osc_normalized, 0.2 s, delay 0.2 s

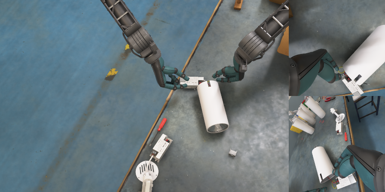R 527 221 87, -30 88 -36, 78 2 -62, 2, tips 15 35 125, 16 59 126, 6 44 75, -10 40 66. L 441 320 50, 24 -78 -58, 20 -54 82, 4, tips 15 -33 124, 16 -60 125, 7 -44 74, -10 -40 66. Base. Camera 1242 498 1352, -42 -27 -87, -42 90 -8

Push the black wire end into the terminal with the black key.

[-0.003, 0.019, -0.057, 0.044, 0.119, -0.078, 0.95, 0.000, 0.000, 0.000, 0.000, 0.000, 0.000, 0.000, 0.000, 0.000, 0.000, 0.000, 0.000, 0.000, 0.000, 0.000, 0.000, 0.000, 0.000, 0.93, 0.000, 0.000, 0.000, 0.000, 0.000, 0.000, 0.000, 0.000, 0.000, 0.000, 0.000, 0.000, 0.000, 0.000, 0.000]
